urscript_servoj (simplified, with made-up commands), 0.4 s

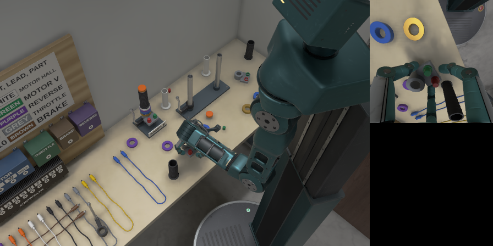R joints 52 -6 102 -37 -81 -111, 208 -269 66, 1 0 -100, 51 86 0, 53, tips 0 -39 152, 23 13 149, -34 20 152. Torso joints 811. Base. Camera 418 460 1338, -14 -56 -82, -97 25 -1
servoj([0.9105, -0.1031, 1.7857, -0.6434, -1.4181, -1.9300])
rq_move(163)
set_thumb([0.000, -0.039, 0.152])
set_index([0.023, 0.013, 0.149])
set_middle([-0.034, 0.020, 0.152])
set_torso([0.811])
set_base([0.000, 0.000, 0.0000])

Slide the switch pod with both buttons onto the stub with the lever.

servoj([1.0586, 0.0564, 1.8638, -0.5913, -1.5312, -2.1908])
rq_move(189)
set_thumb([0.000, -0.030, 0.150])
set_middle([-0.024, 0.014, 0.150])
set_base([0.000, 0.000, 0.0004])
